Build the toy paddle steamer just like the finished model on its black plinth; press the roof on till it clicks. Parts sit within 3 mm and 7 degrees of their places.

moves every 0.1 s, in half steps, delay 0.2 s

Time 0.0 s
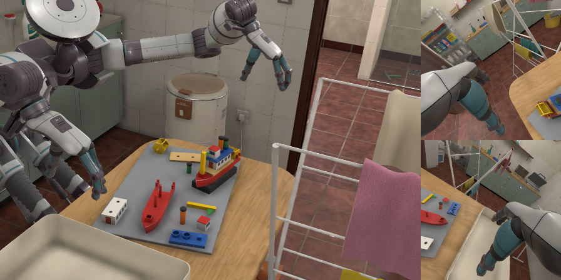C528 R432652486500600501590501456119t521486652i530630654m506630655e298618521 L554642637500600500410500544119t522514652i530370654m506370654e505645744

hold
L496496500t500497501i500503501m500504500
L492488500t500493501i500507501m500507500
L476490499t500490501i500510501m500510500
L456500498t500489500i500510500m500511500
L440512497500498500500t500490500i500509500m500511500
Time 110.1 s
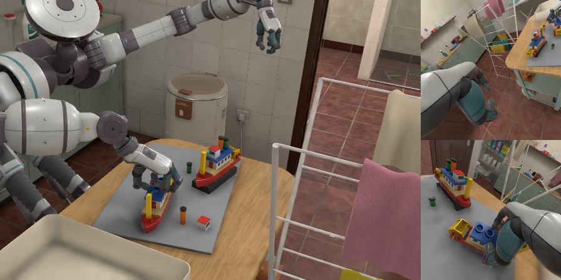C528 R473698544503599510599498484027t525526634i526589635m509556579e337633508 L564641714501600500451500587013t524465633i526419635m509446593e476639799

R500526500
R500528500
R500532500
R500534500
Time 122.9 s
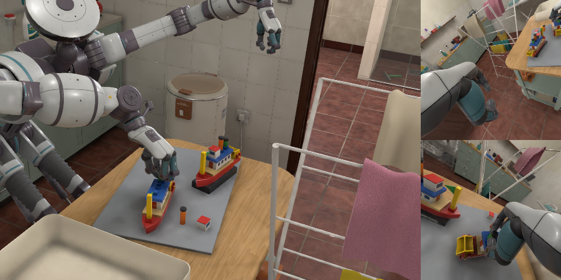C528 R476693553506600495577492436003t524539632i527570635m509556578e355615514 L564641714501600500451500587013t524465633i526419635m509446593e476639799

R500498500t500499499i500501499
R500496500t500499500i500501500
R500486500t500495500i499505500m500500501
R502472500500496500500t500491502i498512500m500499506
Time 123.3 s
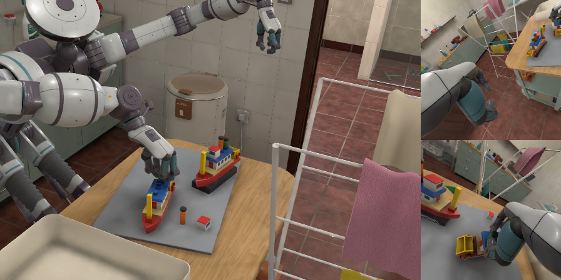C528 R476693553506600495577492436006t524538633i527572635m509556578e355615514 L564641714501600500451500587013t524465633i526419635m509446593e476639799

R515460489500478500500t500490501i498513500m500500507
R532454474500458502500t500490501i499512500m500500507e468512492
R548466459502444502500t500494500i499508500m500500507e475528487
R559486451502436502500t500498500m500499506e490520491
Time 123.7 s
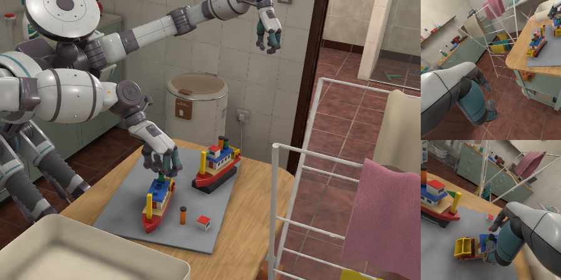C528 R477688553506600495581492442020t524529634i526583635m509555584e352614514 L564641714501600500451500587013t524465633i526419635m509446593e476639799

R557498453502436500500t500502500m500499505
R550500459502440498500
R546502463502444498500
R544504464502446498500
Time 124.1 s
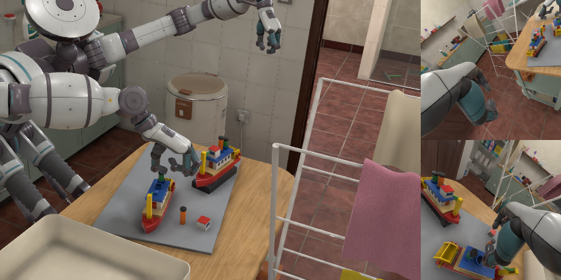C528 R488683544505600498598495482028t524524634i525591635m509554591e350617513 L564641714501600500451500587013t524465633i526419635m509446593e476639799

R542510464500446500500
R544516464500444500500
R544520466502444500500
R542532468502440502500
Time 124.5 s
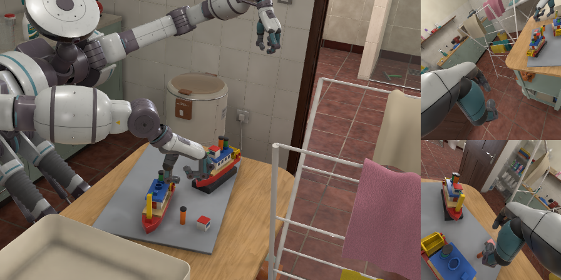C528 R497684537505600500597495523027t524526634i525591635m509554592e358624511 L564641714501600500451500587013t524465633i526419635m509446593e476639799

R540546472500434502500
R533564478498434502500
R523576485498438502500
R510570493498450502500
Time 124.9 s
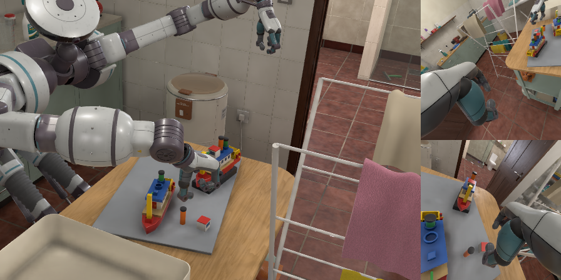C528 R505689531504600503581495559027t524526634i525591635m509554592e374635512 L564641714501600500451500587013t524465633i526419635m509446593e476639799

R502552498498470500500
R500530500498486500500
R498516500
R500508500500498502500
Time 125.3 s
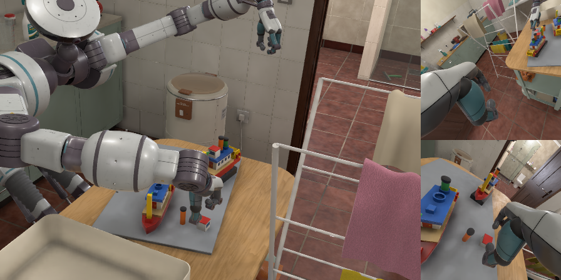C528 R509705528502600504549496587027t524526634i525591635m509554593e388645515 L564641714500600500451500587013t524465633i526419635m509446593e476639799

hold
hold
hold
hold
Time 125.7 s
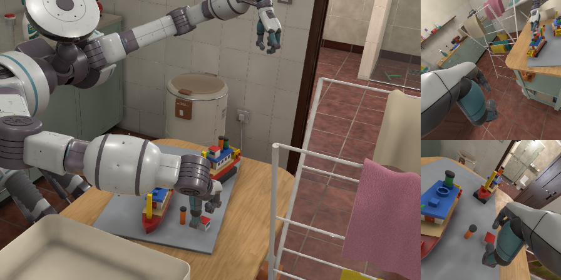C528 R509707528502600504547496588027t524526634i525591635m509554593e390646515 L564641714501600500451500587013t524465633i526419635m509446593e476639799

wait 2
R500506498
R500514498
R500524498500502502500
R500530498
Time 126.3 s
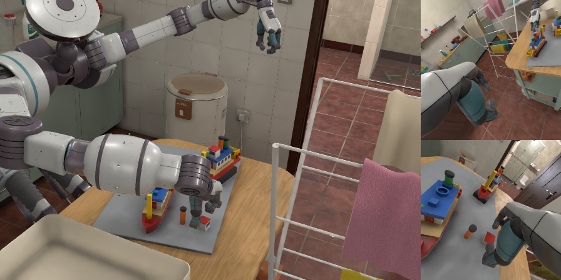C528 R509707528502600504547496588027t524526634i525591635m509554593e390646515 L564641714501600500451500587013t524465633i526419635m509446593e476639799

R500526500500500500500
R500518500
R500508500
hold
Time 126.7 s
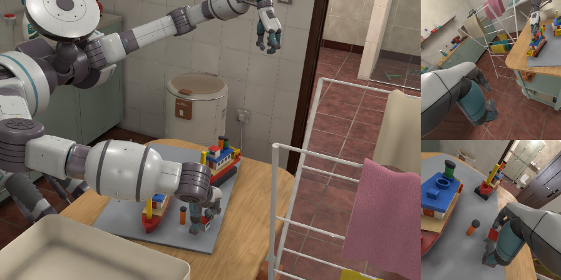C528 R509713528501600504548496588027t524526634i525591635m509554593e390648515 L564641714501600500451500587013t524465633i526419635m509446593e476639799

hold
Rt500502500i500498500
Rt500506500i500495500
hold
Ri500495500
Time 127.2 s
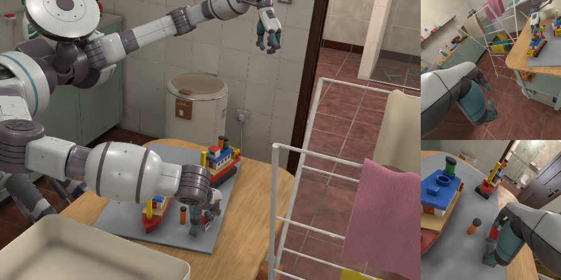C528 R509714528501600504548496588025t524527634i525590635m509554593e390649515 L564641714501600500451500587013t524465633i526419635m509446593e476639799

Rt500502499i500495500
Ri501495500
Rt500502500i501495500
Rt500503500i500495500
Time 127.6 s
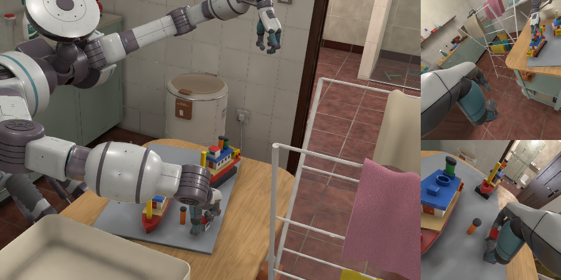C528 R509714528501600504548496588016t524532633i526583635m509554593e390649515 L564641714501600500451500587013t524465633i526419635m509446593e476639799

Rt500503500i500495500
Rt500500499i500499499
Rt501502499i501496498m500500498
Rt501506498i501494497m500499496
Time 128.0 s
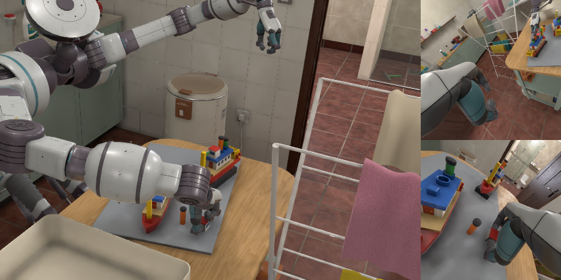C528 R509714528501600504548496588012t524534634i526579636m509554593e390649515 L564641714501600500451500587013t524465633i526419635m509446593e476639799

R500498500t501507497i501493497
R500484500t500508497i501492497m500500496
R500466500500506500500m500500496
R494440504500522500500m500500496e469478488
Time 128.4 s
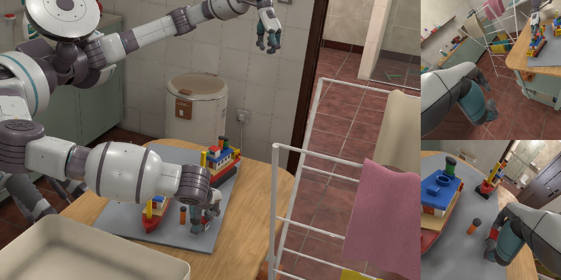C528 R509713527501600504548496588010t525535633i526578635m509553589e390649515 L564641714501600500451500587013t524465633i526419635m509446593e476639799

R484420507500538500500i502491497m500500496e437458480
R461412514500556500500e403442475
R443416525500566498500m500500496
R432436530500568498500
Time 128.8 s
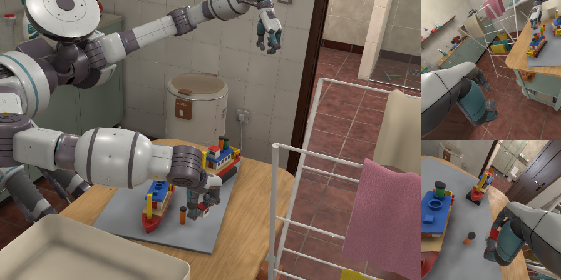C528 R507700528501600503565497576010t524535633i526578635m509554584e384643513 L564641714500600500451500587013t524465633i526419635m509446593e476638799

R430450532500564498500
R430462532502560498500i501491496m500501498
R428468532502558498500
R426478530502558500500e418474503
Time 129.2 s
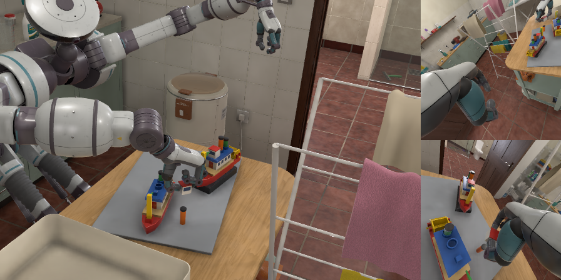C528 R492687535503600501593497537010t524535633i527578636m509554580e359630510 L564641714500600500451500587013t524465633i526419635m509446593e476639799

R421500522500558500500e420496500
R427520508500552500500
R456530494500532500500
R487530485500514502500
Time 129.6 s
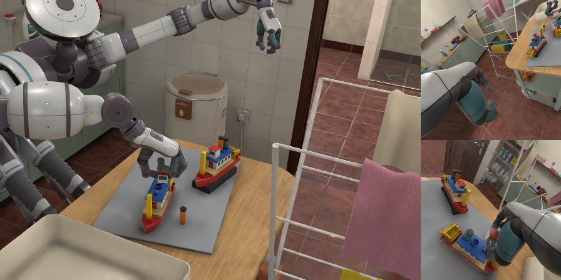C528 R478684540504600500600496499011t524535633i526578636m509555579e339625510 L564641714500600500451500587013t524465633i526419635m509446593e476639799

R501522488
R502510494500502502500
hold
hold
